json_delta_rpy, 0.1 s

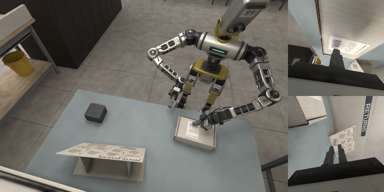R 522 -139 141, 98 6 -19, 19 8 98, 14. L 551 52 105, 12 -56 -82, 98 20 1, 0. Base. Camera 1110 8 1008, -52 -31 -79, -50 87 -1

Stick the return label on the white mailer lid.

{"left": {"position": {"x": -1.2, "y": -0.3, "z": -5.3}}}
